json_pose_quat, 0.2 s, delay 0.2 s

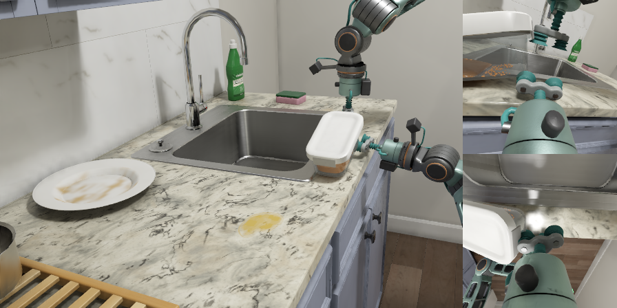R 562 -34 1002, 3 1 -100, 30 -95 0, 40. L 528 -24 943, 98 -16 10, -16 -99 -1, 0. Camera 333 1026 1340, 44 -82 -37, -89 -45 -7
{"right": {"position": [0.562, -0.034, 1.002], "rotation": [0.004, -0.988, -0.153, -0.017], "gripper": 0.040}, "left": {"position": [0.528, -0.024, 0.943], "rotation": [0.056, 0.667, -0.056, 0.741], "gripper": 0.000}}

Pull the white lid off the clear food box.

{"right": {"position": [0.561, -0.043, 0.982], "rotation": [0.065, -0.986, -0.151, -0.031]}, "left": {"position": [0.527, -0.034, 0.940], "gripper": 0.040}}
